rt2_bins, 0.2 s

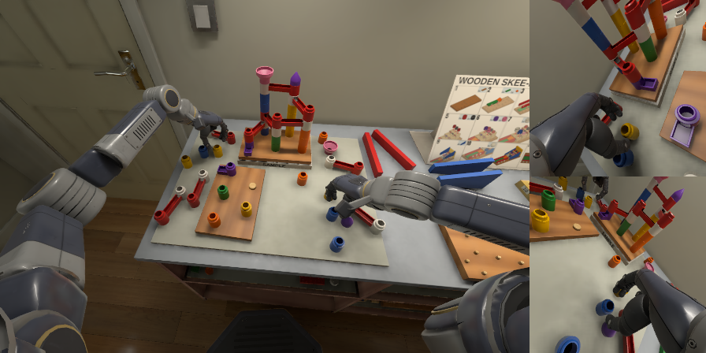R 404 -218 896, 0 0 -100, 97 25 0, 42, tips 15 18 124, 24 76 126, 6 76 126, -10 41 66, -21 39 59. L 680 139 895, 0 0 -100, -70 71 0, 42, tips 15 -18 125, 24 -75 125, 6 -76 125, -10 -40 66, -21 -39 59. Base. Camera 110 -4 1407, 62 -3 -78, -5 -100 0

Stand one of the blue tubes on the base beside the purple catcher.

0 127 130 122 128 128 130 143 128 128 128 128 128 128 128 128 128 128 128 128 128 128 128 128 128 128 128 128 128 142 128 128 128 128 128 128 128 128 128 128 128 128 128 128 128 128 128 128
